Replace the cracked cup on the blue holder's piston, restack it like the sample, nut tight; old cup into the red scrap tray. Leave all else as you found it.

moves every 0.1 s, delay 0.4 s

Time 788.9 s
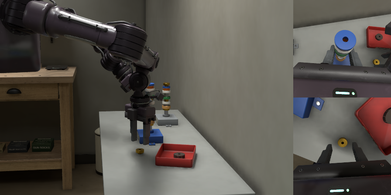C510 R497607614500600500568500426052e489516545 L507579657570571489483500401034e414502722

L499520500
L499514499
L499508500500500500518
L499504500
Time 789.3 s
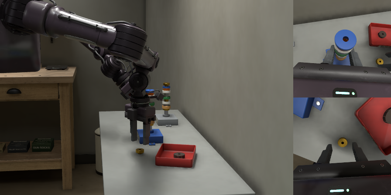C510 R497607614500600500568500426052e489516545 L507588657569571489483500401034e415506721

hold
hold
hold
hold
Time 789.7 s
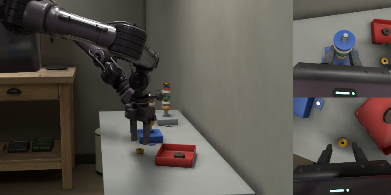C510 R497607614500600500568500426052e489516545 L507592657569571488483500401034e415509720

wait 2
R499504499500504500495
R499510499500508500490e500502503
R499515498500509500500
R500516498500509500500
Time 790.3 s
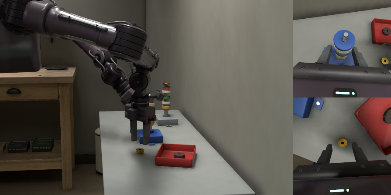C510 R497607614500600500568500426052e489516545 L507593657569571488483500401052e415509720

R499515498
R499511500500502499500
R499506500
hold
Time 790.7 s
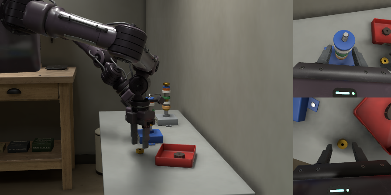C510 R497612614500600500559500419052e488518545 L507592657569571488483500401052e415509720

R499499500
R499499500500500500460
R499499500500500500460
R499499499500500500471
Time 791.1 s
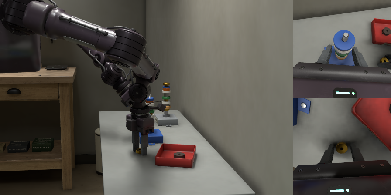C510 R497616614500600500556500417042e488520546 L507592657569571488483500401052e415509720

hold
hold
R499499500
hold
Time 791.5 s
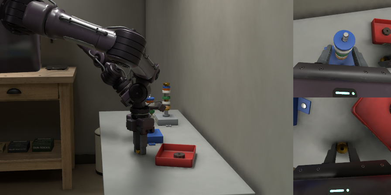C510 R497616613500600500556500417028e488520546 L507592657569571488483500401052e415509720

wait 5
R498499501
hold
hold
hold
R499493500 L493499501
R499486500500498500500 L486499502e494497505
R500477501500490500500e504485501 L475498503e488495510
